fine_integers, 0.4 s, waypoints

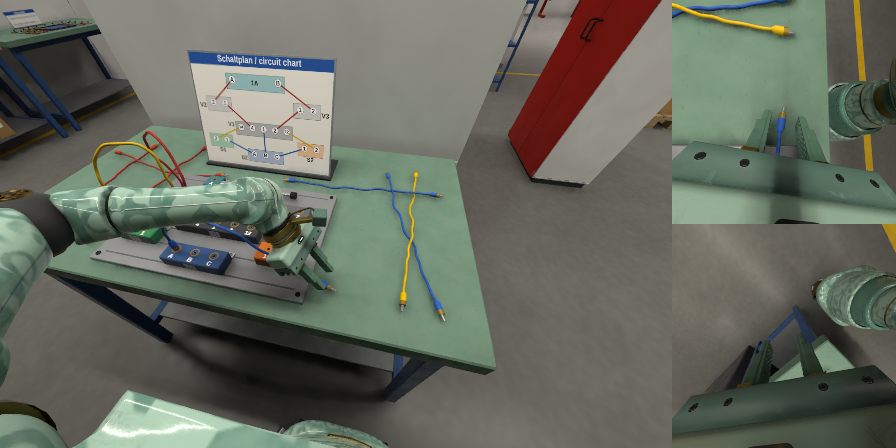R 335 -402 177, 0 1 -100, -84 55 1, 34. L 394 98 50, -9 -56 -83, -99 17 0, 34. Base. Head 12 47. Camera 143 16 496, 66 14 -74, 21 -98 0
33488,-40238,17675,-14927,27611,133,3354,39446,9797,4981,17012,-20140,5272,3375,0,0,0,2099,8263

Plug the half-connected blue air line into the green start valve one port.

33480,-40227,17680,-14927,27611,131,3354,39501,10027,1062,17317,-20136,5186,3375,1,-1,0,2083,8263
